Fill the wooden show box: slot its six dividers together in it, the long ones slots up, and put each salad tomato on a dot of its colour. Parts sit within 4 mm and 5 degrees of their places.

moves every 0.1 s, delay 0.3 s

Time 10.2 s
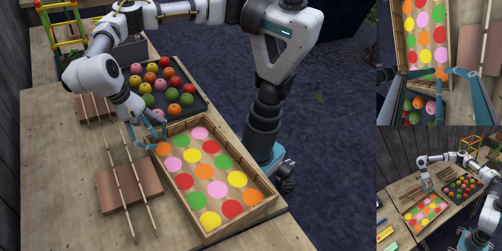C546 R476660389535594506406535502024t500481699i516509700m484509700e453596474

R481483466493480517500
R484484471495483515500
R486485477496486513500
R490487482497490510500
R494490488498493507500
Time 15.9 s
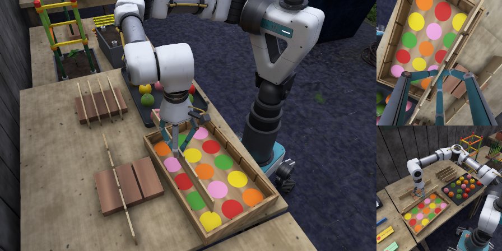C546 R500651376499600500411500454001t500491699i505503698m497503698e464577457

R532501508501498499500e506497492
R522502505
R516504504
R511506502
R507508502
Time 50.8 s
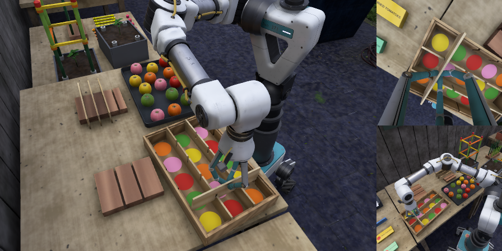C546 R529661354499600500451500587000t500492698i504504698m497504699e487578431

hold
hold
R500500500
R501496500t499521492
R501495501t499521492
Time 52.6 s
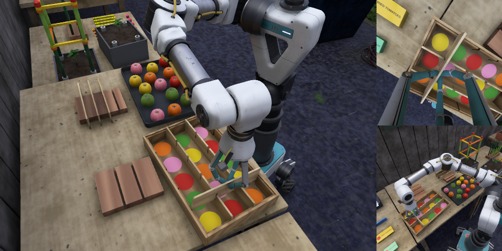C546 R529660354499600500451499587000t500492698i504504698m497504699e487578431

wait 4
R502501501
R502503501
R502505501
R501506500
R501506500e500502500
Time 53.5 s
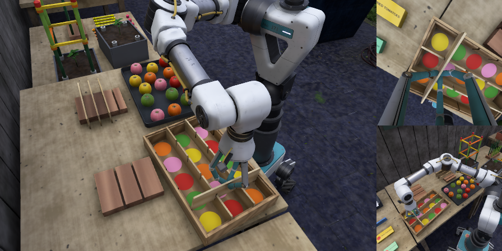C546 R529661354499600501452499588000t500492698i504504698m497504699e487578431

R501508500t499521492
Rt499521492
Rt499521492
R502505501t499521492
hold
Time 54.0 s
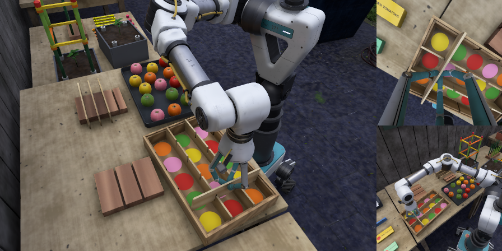C546 R529662354499600500452499588000t500493698i504504698m497505699e487578431

hold
R501505500t499525489i471482484m528481483
R500509499t499529487i466479480m533478479
R500514499t499529486i466478479m534477478
R500518499i466478479
R500518499
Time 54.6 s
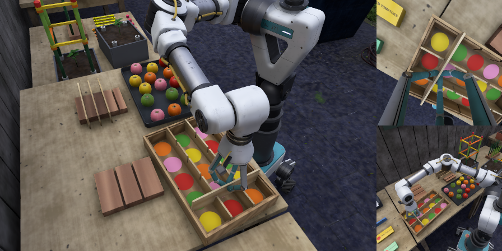C546 R529663354499600500452499588000t500493698i504504698m497505698e487579431

R501514500
hold
hold
hold
R501500500t500515494i482488491m518488491
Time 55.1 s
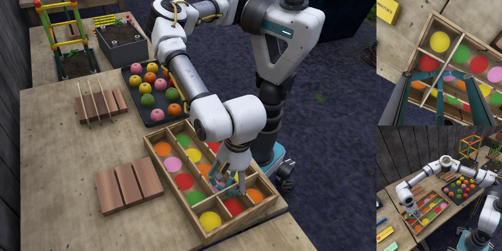C546 R529669353499600501452499588000t500493698i504505698m497505698e487582430

R501497500t500499500i500500501m500500501
Ri501500500m499500500
R501496500
R501488500t500500499i500500499m500500499
R501479501t500499499i500500499m500500499
R497469504499498500500t500492501i508503500m491504500
R492465509500496500500t500489502i511504501m488504500
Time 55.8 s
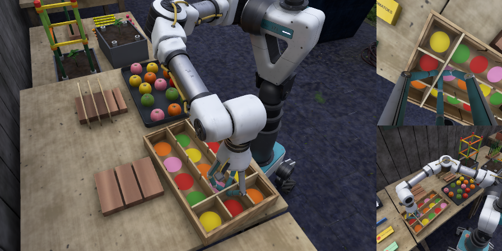C546 R529668354499600501452499588005t500491698i506506699m495506699e487581430

R481469519500492500500t500493502i508503501
R471475529500488500500t500499500m497500500
R460484539500484500500t500501500
R452491546500481500500
R448495550501479500500e456498554
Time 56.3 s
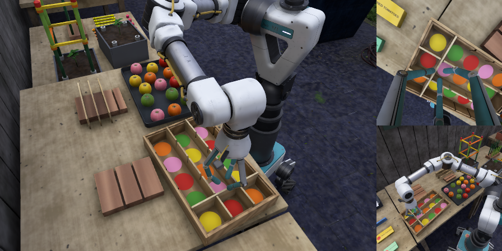C546 R525657357499600500448499585026t500480700i516510699m483510699e482575436

R446498552501479500500
R446499552501479500500
R446499552501479500500
R446499552501478500500
R446499553501478500500e472506563
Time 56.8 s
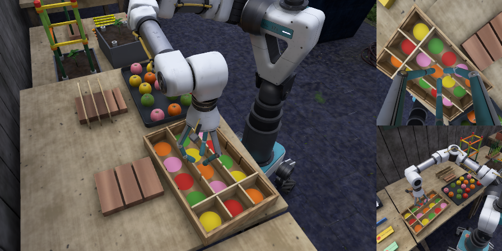C546 R506654375499600499427500569025t500481699i516510699m484510699e465574457

R446499553501478500500
R446499552501479501500
R446499552501479501500
R446499552501479501500
R446499552501479500500
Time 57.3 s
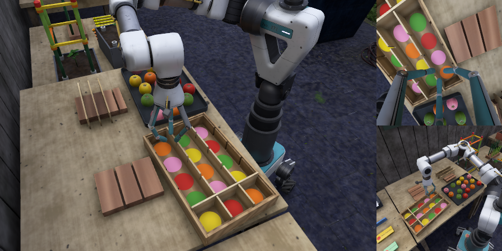C546 R484654396500600499411500545025t500481699i516510699m484510699e454577483

R446499552501479500500e494511561
R446499552501479500500e497512560
R446499552500479500500e500512557
R446499552500478500500e502513554
R445499552500478500500e505511552
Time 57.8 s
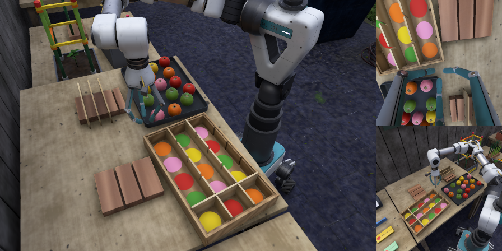C546 R462654416499600500402500518025t500481699i516510699m484510699e450581507

R445499552501478501500
R446498552501478501500
R447499552501479501500
R448501550501480500500
R455504544501482500500
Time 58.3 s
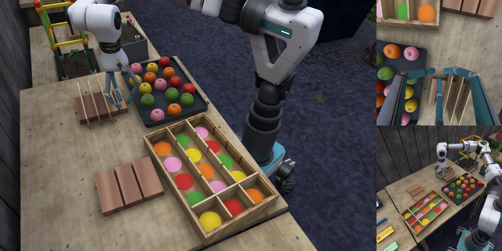C546 R440654437500600499401500488025t500481699i516510699m484510699e452585527

R464508536501484501500
R477512523500489501500
R488514512
R497510504
hold
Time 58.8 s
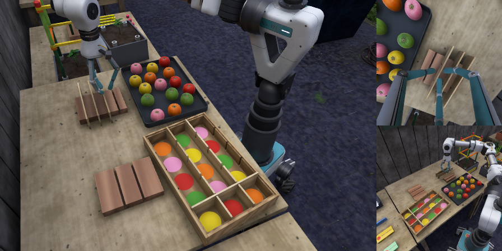C546 R422656455500600500407500464025t500481699i516510699m484510699e455589538

hold
R501500500
hold
hold
R501504501t500502500i498498500m501499500
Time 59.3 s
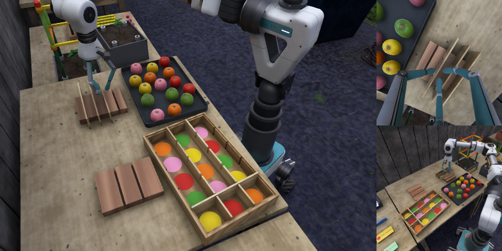C546 R420660456500600500408500461025t500481699i516510699m484510699e455591539

R500510503
R500516503t500506498i493495498m507496498
R500518502t500502500i498499500m502499500
R500517501t500503499i497498499m503498499e499503499
R501514500t500499501i502501501m499501501
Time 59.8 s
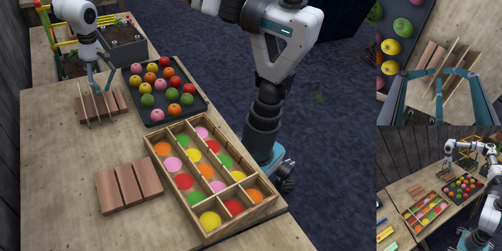C546 R419662457500600500408500461021t500483699i514508699m485509699e455591539

R501509500t500501500i497498500m502499500
R501504500500500500500t500499501i502501501m499501501
hold
Rt500501501i499500501m500499501
R502499500t500505500i496498500m503498500
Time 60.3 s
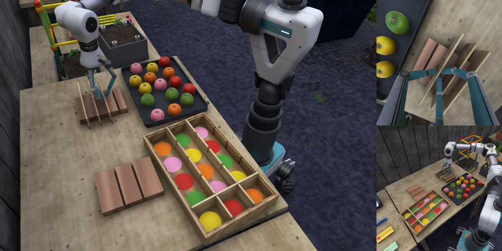C546 R419668457500600500408500461013t500486699i510506699m489507698e455592539

Rt500505500m504498500
R502498500t500506500i495497500m504498500
Rt500500499i500499500m504498500
Rt500499499i501500500m504497500
Rm504497500
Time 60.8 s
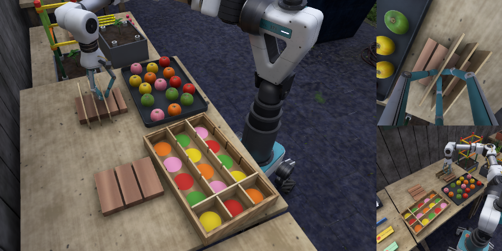C546 R419668457500600500408500461008t500489700i509505700m491506699e455592539

Rm504497500
Rt500503499i495497498m503497498
Rt500508498i490494496m508494496
Rt500510496i488493495m510493494
Rt500509497
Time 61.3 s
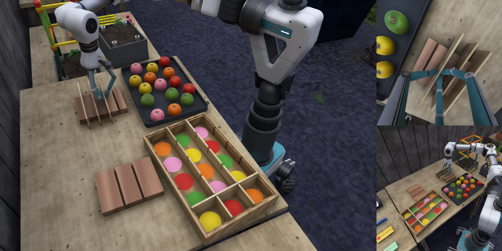C546 R419668457500600500408500461006t500488699i509505700m496504700e455592539

Rt500509497i489494496m511493495
Rm510493495
hold
hold
R501491500t500515495i483490492m517489492
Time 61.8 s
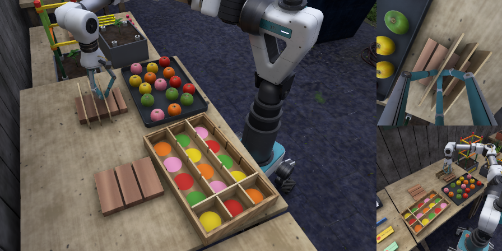C546 R419668457500600500408500461001t500490699i505504698m496503699e455592539

R501484500t500521492i476485488m525485487
R501475500i476485487m525484486
R502470499i476485487
R504461497t500520492
R509455494500501500500
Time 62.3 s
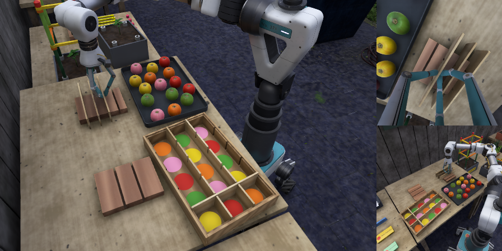C546 R419665457500600500408500461000t500491699i504503698m497503699e455592539

R522458483501507500500
R535467472501513500500e496484482
R547480461501519500500
R554489454500522500500
R558495452500524500500
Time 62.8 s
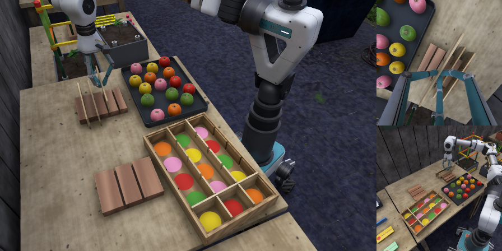C546 R424650453500600500406500466000t500491698i504503698m497503699e454587536

R559498451500524500500
R559498451500524500500e494490461
R559498451499524500500e496487458
R559499451499524500500
R559499451499525499500
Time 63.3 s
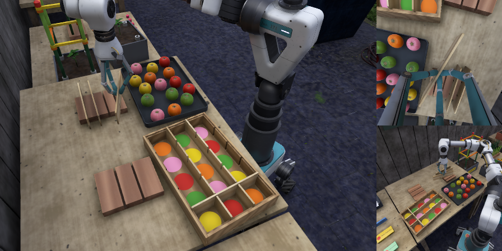C546 R445648435500600501400500496000t500491698i504503698m497503699e452582523

R560499451499525499500
R559499451500525499500e503490447
R559499452500524500500e507487443
R559499452500524500500
R558498451499524500500
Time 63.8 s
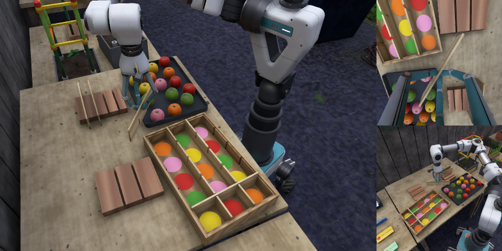C546 R467648415500600500404500529000t500491698i504503698m497503699e451577502

R559498451499524500500
R559499451499524500500e520492440
R559499451500524500500e525490439
R559499452499524500500e528492440
R558499452499524500500e531493442
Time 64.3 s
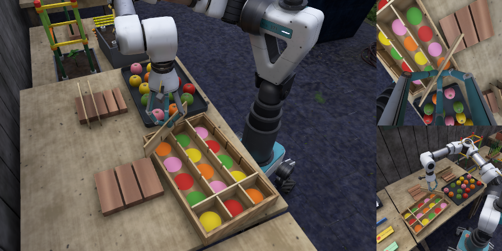C546 R489648396500600501419499558000t500491698i504503698m497503699e457572477

R555499456499523500500e531495448
R549500460499520500500e530496455
R538501469499516500500
R527502478499511500500
R518502486500507500500
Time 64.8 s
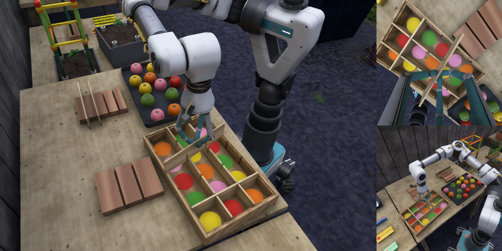C546 R511648377500600501441499581000t500491698i504503698m497503699e469569455

R513503490499504500500
R509506494
R506508496
R503508499500501500500
hold
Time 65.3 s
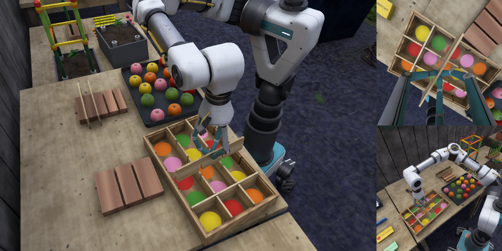C546 R519650370500600500450500586000t500491698i504503698m497503699e474569447

R501503500
hold
hold
hold
hold
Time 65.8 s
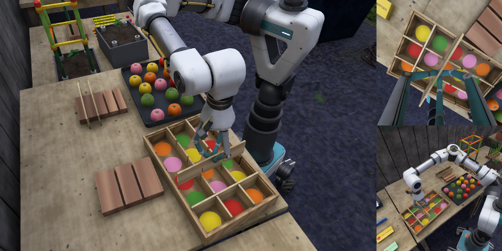C546 R519652370500600500450500587000t500491698i504503698m497503699e474570447

R502500501499500500500
R502502501499501501500
R502504501
R502505500
R502506500
R502506500
R501507500
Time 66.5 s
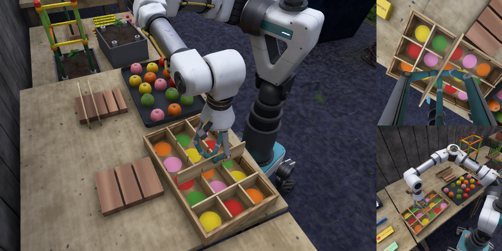C546 R519653370499600499451500587000t500491698i504503698m497503699e474570447

R501508500
R501509500
R501510500
R502512501
R502513501
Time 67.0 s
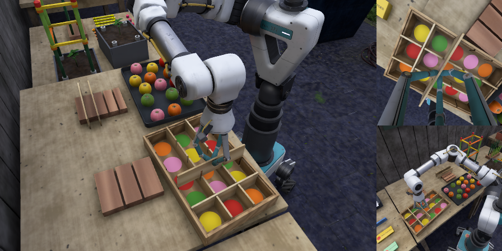C546 R519656370499600499451500587000t500491698i504503698m497503698e474572446

hold
hold
R502505501
hold
hold
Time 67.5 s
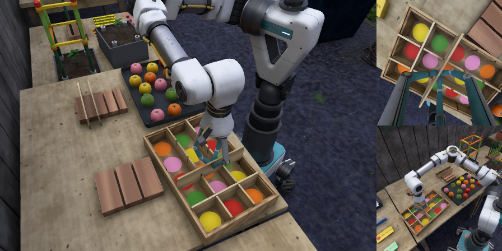C546 R519659370499600499451501587000t500491698i504503698m497503698e473573446

hold
R502499501
R502496501
R502495500
R501496499
hold
